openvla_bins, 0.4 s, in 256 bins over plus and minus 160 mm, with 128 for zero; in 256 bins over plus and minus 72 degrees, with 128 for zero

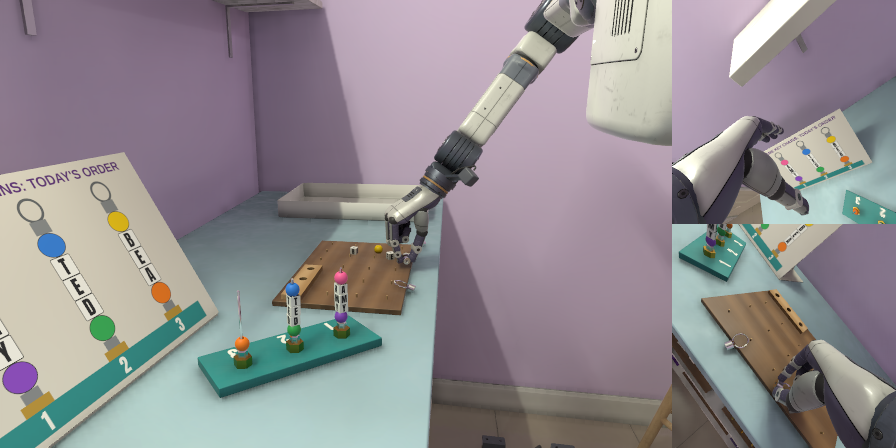R 138 63 1025, 2 96 26, -99 5 -14, 1, tips 15 35 125, 16 58 126, 7 43 69, -10 40 60, -21 39 54. L -217 -290 588, 2 97 26, 98 4 -21, 96, tips 15 12 123, 21 -106 124, 4 -106 125, -13 -107 122, -28 -104 102. Camera 364, -2 -97 -26

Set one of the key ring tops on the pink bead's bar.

115 120 122 130 116 125 0 128 128 128 128 128 128 128 128 125 128 129 126 128 129 127 128 128 128 128 128 128 255 128 128 128 128 128 128 128 128 128 128 128 128 128 128 128
